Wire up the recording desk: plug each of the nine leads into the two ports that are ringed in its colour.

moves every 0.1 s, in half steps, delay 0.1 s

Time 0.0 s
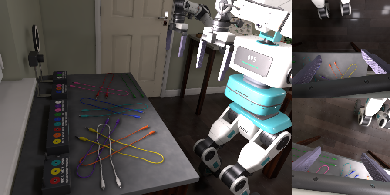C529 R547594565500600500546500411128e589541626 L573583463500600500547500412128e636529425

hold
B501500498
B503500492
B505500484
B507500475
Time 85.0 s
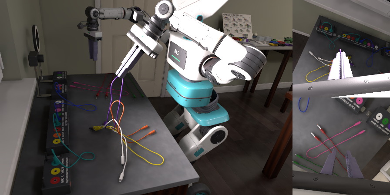C529 R427617568500600500430500572030e483553617 L483579430447584488436470571003e582549407

L501474504
L501468502
L500464500499500503500
L500466500
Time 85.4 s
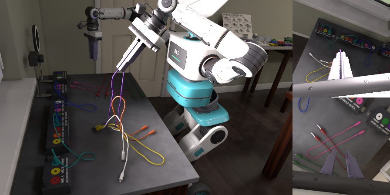C529 R427617568500600500430500572030e483553617 L483572430445583488438469572003e581547408

L500470500
L500472500
L500474500
L500474500
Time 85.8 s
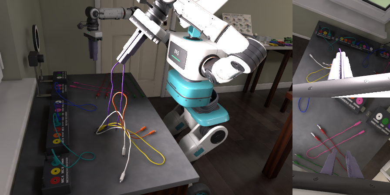C529 R427617569500600500430500572030e483553617 L483566430445582488438468572003e580545410

L500474500
L500472500
L500470500
L500460500
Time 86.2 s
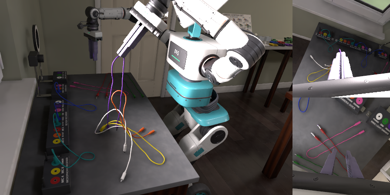C529 R427617568500600500430500572030e483553617 L483560430445582488438468572003e579542411

L500454500
L501468502
hold
hold
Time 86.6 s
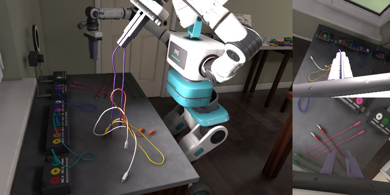C529 R427617569500600500430500572030e483553617 L483553431445582488438469572003e577539414

hold
hold
hold
hold
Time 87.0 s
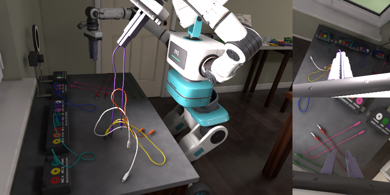C529 R427617568500600500430500572030e483553617 L483553431445582488438469572003e577539414

hold
hold
hold
hold
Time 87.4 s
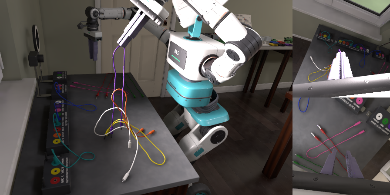C529 R427617568500600500430500572030e483553617 L483553431445582488438469572003e577539414

hold
hold
L499582498e521532475
L499636498e532556459
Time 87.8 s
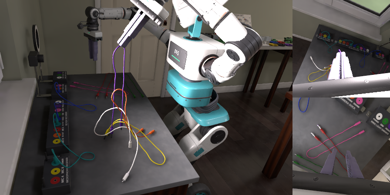C529 R427617569500600500430500572030e483553617 L483554431444582488438468572003e579542412

L501524497e506508493
L503394501e478452534
L503466508e492484512
L501586502e516538473
